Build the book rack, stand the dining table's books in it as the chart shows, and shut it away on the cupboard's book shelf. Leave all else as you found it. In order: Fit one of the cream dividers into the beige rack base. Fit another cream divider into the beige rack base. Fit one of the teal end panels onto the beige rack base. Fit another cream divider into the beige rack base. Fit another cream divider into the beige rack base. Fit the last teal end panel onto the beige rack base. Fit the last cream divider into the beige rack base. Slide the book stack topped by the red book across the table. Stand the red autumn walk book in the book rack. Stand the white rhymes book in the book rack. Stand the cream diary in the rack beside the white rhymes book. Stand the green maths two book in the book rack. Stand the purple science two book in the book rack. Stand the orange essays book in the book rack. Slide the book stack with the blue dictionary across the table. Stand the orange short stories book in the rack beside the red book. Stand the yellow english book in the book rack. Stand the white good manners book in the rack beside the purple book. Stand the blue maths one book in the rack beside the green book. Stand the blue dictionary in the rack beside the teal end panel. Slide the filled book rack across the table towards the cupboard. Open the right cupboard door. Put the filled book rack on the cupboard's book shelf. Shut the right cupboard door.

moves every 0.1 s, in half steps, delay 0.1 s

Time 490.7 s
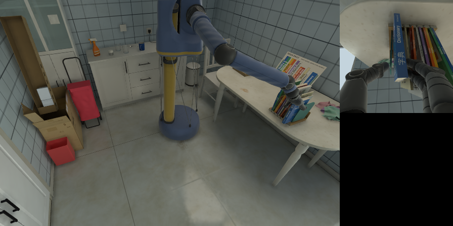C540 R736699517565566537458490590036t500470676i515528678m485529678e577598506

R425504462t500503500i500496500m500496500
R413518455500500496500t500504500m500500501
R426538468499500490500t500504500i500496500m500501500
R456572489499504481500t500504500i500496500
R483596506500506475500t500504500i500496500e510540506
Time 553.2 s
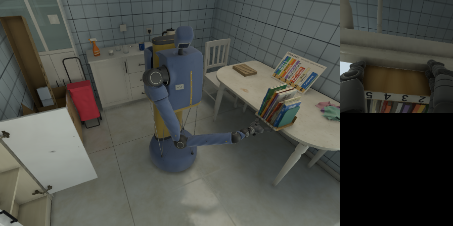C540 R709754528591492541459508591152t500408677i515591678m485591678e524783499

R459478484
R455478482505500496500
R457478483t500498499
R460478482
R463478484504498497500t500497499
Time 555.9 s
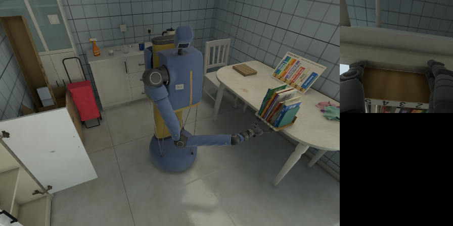C540 R710756529589480541460507591152t500408677i515591678m485590678e524783502

hold
hold
hold
R499496502
hold
R499496502
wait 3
R499484502
R497472501
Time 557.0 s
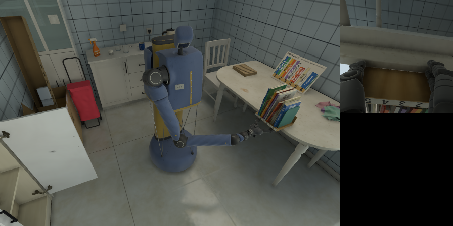C540 R710755529589480541460507591152t500408677i515591678m485590678e524783502

R498466499
R499462502
R499460502t500500499
R498458503t500499499m500498501
hold
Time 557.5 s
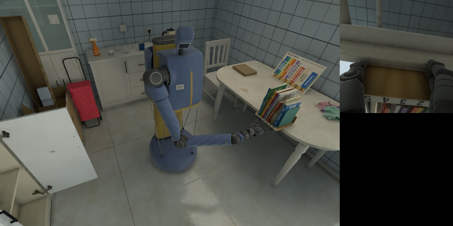C540 R710753529590482540460507591152t500409677i515591678m485592677e523783500

hold
Ri500497502m500498501
hold
hold
R494490499i500496502m500498501
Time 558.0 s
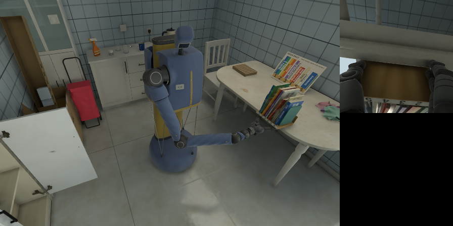C540 R710750529589482541459507591152t500408676i515593677m485591678e524783500

R489494496
R482494495
R477490492m500498501
R475486491i500501499
R477484492m500497501
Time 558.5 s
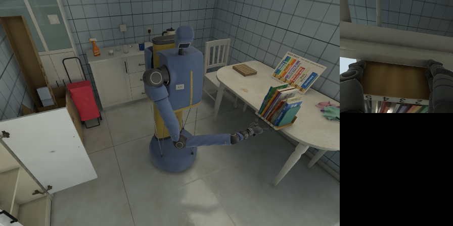C540 R708751528589482541460507591152t500408676i515589679m485591678e521784499

R484484496
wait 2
Rt500499500m500496502
R496482500
R489484496
R480484491503500499500t500498499m500496501
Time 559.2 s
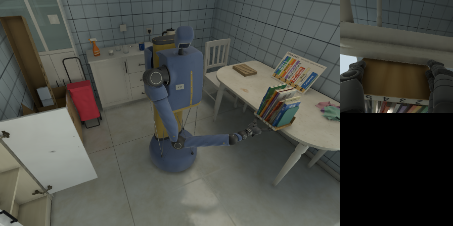C540 R704752527589481541460507591152t500409677i515590678m485591678e519784499

R470484488502500501500m500496501
R464484487502500501500
R466484488503500502500
R469486490
R477486492m500500499
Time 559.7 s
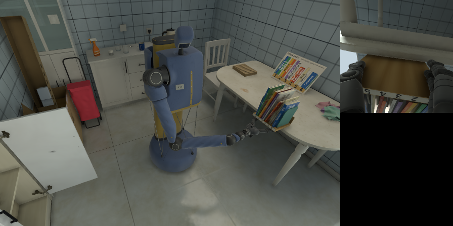C540 R698751524590483541460508591152t500408676i515590678m485588679e513785496

R486484497504500500500m500501500
R494484499t500499500m500501500
hold
hold
Rt500499499m500501499
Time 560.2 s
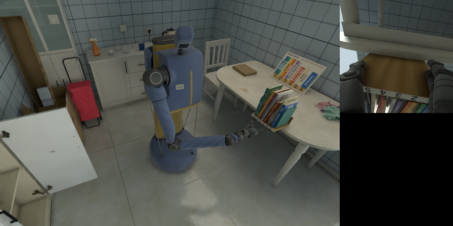C540 R696751523590484541460508591152t500408677i515590678m485589679e511786495

Rm500502499
R497488498503498502500
R497492496500498509500t500498499
R499496493496496516500m500502499
R500500491494494519500
R501498489493494521500m500502500
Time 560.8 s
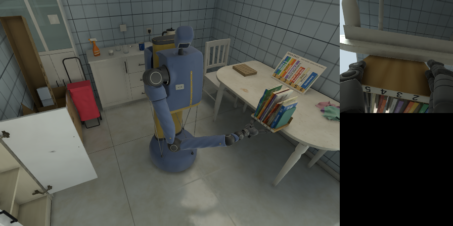C540 R696752522590491542459508591152t500409677i515590678m485590678e511784492

R503496490491494520500
R508498493491494520500
R518500501t500497499m500498501e533474477
R527496509t500497499m500496502e536482493
R531496515m500495502e539484499
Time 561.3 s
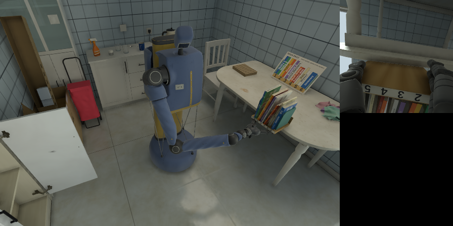C540 R697754521589505545455509589152t500407676i515590678m485595677e515778483

R535496515498500508500m500493503e539484499
R536498518t500501500m500493503
R536498518m500493502
R534498517t500502501
R532498516499502506500t500502501m500494502
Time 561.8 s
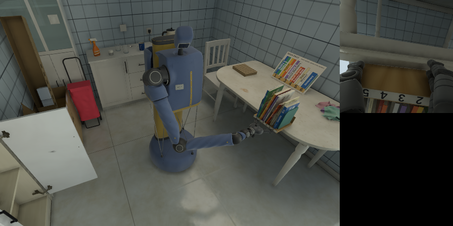C540 R704754524588504546453509588152t500406676i515590678m485592677e522777485

R521496512503502499500
R511496509508502493500m500496502
R504496505510502490500t500502501
R504496505510500487500t500502501
R503496504511500485500m500497502
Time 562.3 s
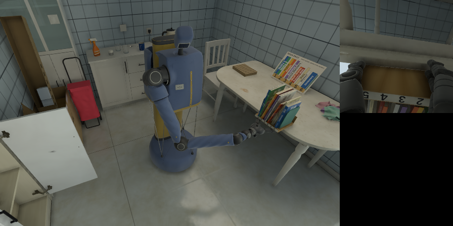C540 R708754526589494546454508589152t500407676i515590678m485589678e524778491

R501492503512502486500t500503501
R498480503509502492500m500497502
R495468502507500495500m500498501
R491456500
R489448499509500496500
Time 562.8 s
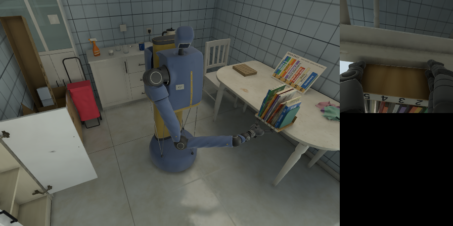C540 R709754526587483545455507589152t500408676i515590678m485590679e524781495

R491450500
R493462501508500498500
R496476500
Rt500499500
R497494501
